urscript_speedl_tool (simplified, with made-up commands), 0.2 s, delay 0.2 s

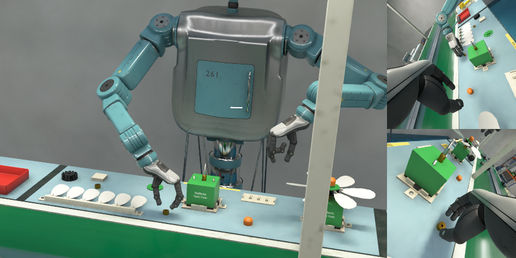R -48 772 1627, -1 100 0, 96 1 -29, 29, tips 15 25 124, 24 69 125, 6 69 125. L 285 607 1617, 0 100 -1, 97 0 25, 16, tips 15 -25 124, 16 -68 125, 7 -44 74. Base. Camera 810, 1 31 95, 100 -5 0

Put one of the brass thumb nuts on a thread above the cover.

right: speedl(in_tool([0.000, -0.001, 0.028, 0.00, 0.00, 0.00]), a=5)
right: rq_move(176)
right: set_thumb([0.000, 0.000, 0.000])
right: set_index([0.000, 0.000, 0.000])
right: set_middle([0.000, 0.000, 0.000])
left: speedl(in_tool([0.000, 0.000, 0.000, 0.00, 0.00, 0.00]), a=5)
left: rq_move(215)
left: set_thumb([0.000, 0.000, 0.000])
left: set_index([0.000, 0.000, 0.000])
left: set_middle([0.000, 0.000, 0.000])
set_base([0.000, 0.000, 0.00])
